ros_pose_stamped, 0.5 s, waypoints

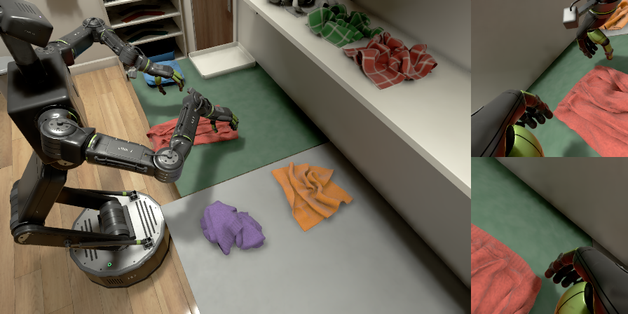R 597 -126 879, 8 0 -100, 100 -2 8, 53, tips 15 13 124, 21 81 126, 4 81 125, -12 82 122, -27 84 109. L 460 119 948, 23 -9 -97, -90 35 -25, 62, tips 15 -8 125, 21 -85 125, 4 -86 125, -12 -85 122, -28 -88 109. Base. Camera 231 -1014 1803, 28 59 -76, 90 -43 0
right_pose: {position: {x: 0.5974, y: -0.1262, z: 0.8789}, orientation: {x: 0.714, y: 0.699, z: 0.028, w: 0.027}}
right_gripper: {position: 0.0534}
right_thumb: {thumb_x: 0.0151, thumb_y: 0.0126, thumb_z: 0.1245}
right_index: {index_x: 0.0212, index_y: 0.0809, index_z: 0.1256}
right_middle: {middle_x: 0.0038, middle_y: 0.0812, middle_z: 0.1251}
right_ring: {ring_x: -0.0123, ring_y: 0.0818, ring_z: 0.1219}
right_little: {little_x: -0.0273, little_y: 0.0843, little_z: 0.1094}
left_pose: {position: {x: 0.4596, y: 0.1186, z: 0.9483}, orientation: {x: -0.559, y: 0.820, z: -0.105, w: 0.068}}
left_gripper: {position: 0.0621}
left_thumb: {thumb_x: 0.0147, thumb_y: -0.0083, thumb_z: 0.1246}
left_index: {index_x: 0.0208, index_y: -0.0853, index_z: 0.1251}
left_middle: {middle_x: 0.0043, middle_y: -0.0856, middle_z: 0.1250}
left_ring: {ring_x: -0.0123, ring_y: -0.0855, ring_z: 0.1217}
left_little: {little_x: -0.0279, little_y: -0.0884, little_z: 0.1093}
base: {forward: 0.0000, left: 0.0000, turn_left: 0.000}

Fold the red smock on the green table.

right_pose: {position: {x: 0.6237, y: -0.1283, z: 0.8347}, orientation: {x: 0.773, y: 0.635, z: 0.004, w: 0.005}}
right_gripper: {position: 0.0533}
right_thumb: {thumb_x: 0.0150, thumb_y: 0.0126, thumb_z: 0.1244}
right_index: {index_x: 0.0212, index_y: 0.0810, index_z: 0.1256}
right_middle: {middle_x: 0.0037, middle_y: 0.0810, middle_z: 0.1251}
right_ring: {ring_x: -0.0123, ring_y: 0.0816, ring_z: 0.1219}
right_little: {little_x: -0.0275, little_y: 0.0848, little_z: 0.1094}
left_pose: {position: {x: 0.4596, y: 0.1189, z: 0.9482}, orientation: {x: -0.559, y: 0.820, z: -0.104, w: 0.068}}
left_gripper: {position: 0.0618}
left_thumb: {thumb_x: 0.0149, thumb_y: -0.0087, thumb_z: 0.1244}
left_index: {index_x: 0.0208, index_y: -0.0851, index_z: 0.1253}
left_middle: {middle_x: 0.0043, middle_y: -0.0856, middle_z: 0.1249}
left_little: {little_x: -0.0279, little_y: -0.0883, little_z: 0.1093}
